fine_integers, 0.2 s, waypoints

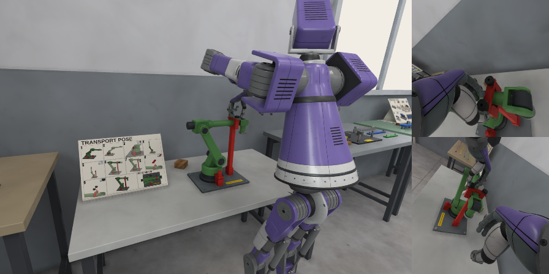R 459 -224 395, -1 -4 -100, 41 91 -4, 41, tips 15 19 124, 24 75 125, 6 75 126, -10 40 66. L 443 5 394, 1 -1 -100, -78 -63 0, 33, tips 15 -23 124, 24 -71 125, 6 -71 125, -10 -40 66. Base. Camera -557 675 614, 86 -41 -29, -42 -91 4
45899,-22374,39499,-6633,-30694,620,4089,1471,1873,12441,2407,7461,12495,647,7463,12563,-987,4033,6592,44308,474,39417,28268,-13540,210,3266,1506,-2316,12434,2386,-7099,12541,598,-7065,12493,-987,-4033,6613,0,0,0

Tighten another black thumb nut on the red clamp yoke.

45894,-22352,39418,-6631,-30682,614,4124,1459,1897,12440,2411,7466,12493,645,7468,12559,-987,4056,6537,44198,488,39217,30655,-6849,47,3280,1518,-2295,12436,2385,-7104,12539,596,-6996,12481,-986,-4034,6627,3,19,0
